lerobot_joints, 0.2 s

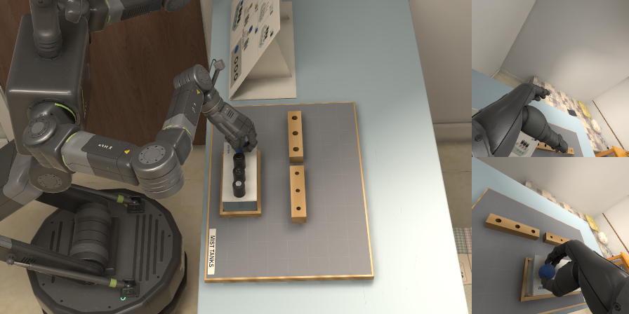R joints 115 34 -102 117 66 -94 110, 494 -127 103, 0 1 -100, 89 -46 0, 24, tips 14 26 124, 23 65 125, 6 65 125, -10 40 58, -21 40 53. L joints 76 35 -5 97 73 -82 77, 573 215 415, 20 -95 -24, -97 -22 5, 96, tips 15 12 123, 21 -106 124, 4 -106 125, -13 -107 122, -28 -104 102. Torso joints 192. Base. Camera 559 -1422 1637, -4 63 -77, 100 -2 -7
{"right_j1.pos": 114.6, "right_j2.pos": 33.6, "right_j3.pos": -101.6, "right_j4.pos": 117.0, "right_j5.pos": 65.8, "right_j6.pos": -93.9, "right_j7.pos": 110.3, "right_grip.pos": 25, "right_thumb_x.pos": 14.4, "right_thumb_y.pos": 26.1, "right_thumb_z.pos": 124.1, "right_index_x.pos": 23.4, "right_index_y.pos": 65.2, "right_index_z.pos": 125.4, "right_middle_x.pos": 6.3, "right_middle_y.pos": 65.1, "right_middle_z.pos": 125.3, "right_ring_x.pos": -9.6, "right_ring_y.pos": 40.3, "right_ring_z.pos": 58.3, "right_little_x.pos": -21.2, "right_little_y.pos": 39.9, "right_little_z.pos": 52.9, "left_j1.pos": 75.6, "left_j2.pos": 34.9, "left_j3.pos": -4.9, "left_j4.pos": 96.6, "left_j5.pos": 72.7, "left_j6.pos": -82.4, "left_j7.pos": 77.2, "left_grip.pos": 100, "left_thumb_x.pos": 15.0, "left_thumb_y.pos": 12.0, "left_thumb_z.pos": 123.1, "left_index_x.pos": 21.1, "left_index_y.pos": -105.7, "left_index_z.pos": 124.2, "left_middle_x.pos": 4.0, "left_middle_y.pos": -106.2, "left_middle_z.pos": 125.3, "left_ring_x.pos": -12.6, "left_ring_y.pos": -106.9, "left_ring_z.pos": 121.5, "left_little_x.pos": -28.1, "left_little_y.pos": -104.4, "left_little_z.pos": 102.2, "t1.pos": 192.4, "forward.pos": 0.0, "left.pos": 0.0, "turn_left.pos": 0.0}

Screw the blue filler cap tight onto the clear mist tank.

{"right_j1.pos": 117.9, "right_j2.pos": 24.7, "right_j3.pos": -106.3, "right_j4.pos": 108.5, "right_j5.pos": 76.9, "right_j6.pos": -102.0, "right_j7.pos": 131.2, "right_grip.pos": 10, "right_thumb_x.pos": 16.8, "right_thumb_y.pos": 43.2, "right_thumb_z.pos": 119.4, "right_index_x.pos": 22.2, "right_index_y.pos": 57.8, "right_index_z.pos": 123.5, "right_middle_x.pos": 6.1, "right_middle_y.pos": 57.6, "right_middle_z.pos": 122.7, "right_ring_x.pos": -9.7, "right_ring_y.pos": 41.1, "right_ring_z.pos": 56.7, "right_little_x.pos": -21.0, "right_little_y.pos": 40.5, "right_little_z.pos": 52.0, "left_j1.pos": 75.5, "left_j2.pos": 34.9, "left_j3.pos": -4.9, "left_j4.pos": 96.6, "left_j5.pos": 72.8, "left_j6.pos": -82.3, "left_j7.pos": 77.1, "left_grip.pos": 100, "left_thumb_x.pos": 15.0, "left_thumb_y.pos": 11.9, "left_thumb_z.pos": 123.1, "left_index_x.pos": 21.1, "left_index_y.pos": -105.6, "left_index_z.pos": 124.2, "left_middle_x.pos": 4.0, "left_middle_y.pos": -106.2, "left_middle_z.pos": 125.3, "left_ring_x.pos": -12.6, "left_ring_y.pos": -106.9, "left_ring_z.pos": 121.5, "left_little_x.pos": -28.2, "left_little_y.pos": -104.4, "left_little_z.pos": 102.2, "t1.pos": 192.6, "forward.pos": 0.0, "left.pos": 0.1, "turn_left.pos": 0.0}
